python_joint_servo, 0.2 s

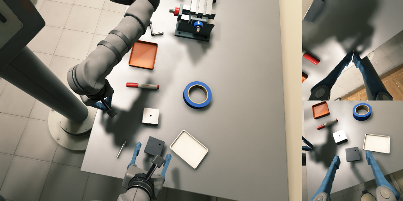R joints 69 21 -62 63 -113 97 -94, 635 -27 83, -10 59 -80, 99 17 1, 90. L joints 70 26 -87 120 -147 116 23, 380 43 13, 1 1 -100, -50 -86 -1, 5. Camera 629 -73 748, -13 29 -95, 86 51 4
right.servo_j([1.196, 0.363, -1.081, 1.105, -1.979, 1.694, -1.643])
right.gripper.move(0.090)
left.servo_j([1.217, 0.458, -1.513, 2.088, -2.574, 2.019, 0.409])
left.gripper.move(0.005)

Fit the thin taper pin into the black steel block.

right.servo_j([1.195, 0.364, -1.080, 1.106, -1.978, 1.694, -1.643])
left.servo_j([1.195, 0.434, -1.505, 2.082, -2.596, 2.029, 0.666])
left.gripper.move(0.008)
